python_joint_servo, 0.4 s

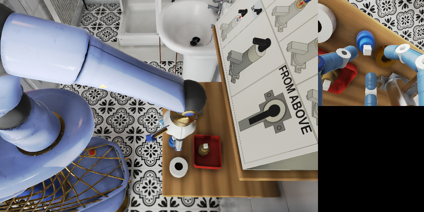R joints 45 30 22 102 -5 54 -91, 465 -189 886, -1 13 -99, 36 93 11, 42, tips 0 -29 147, 25 14 147, -25 15 147. Torso joints 479. Camera 335 -405 1486, 18 47 -86, 92 -39 -3
arm.servo_j([0.786, 0.527, 0.377, 1.776, -0.095, 0.937, -1.594])
arm.gripper.move(0.042)
arm.move_thumb(0.000, -0.029, 0.147)
arm.move_index(0.025, 0.014, 0.147)
arm.move_middle(-0.025, 0.015, 0.147)
torso.move(0.479)

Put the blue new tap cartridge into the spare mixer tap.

arm.servo_j([0.780, 0.554, 0.370, 1.787, -0.106, 0.904, -1.595])
arm.move_middle(-0.026, 0.015, 0.147)
